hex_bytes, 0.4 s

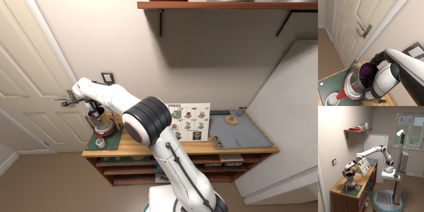R -430 538 551, 1 100 0, -53 0 85, 102, tips 22 4 177, 34 127 179, 9 126 178, -14 61 80, -31 59 72. Base. Camera 774, 0 65 76, 100 0 0

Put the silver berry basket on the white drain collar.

8067FF9878008008005C3800800800800800800800800800800800800800800800800800800
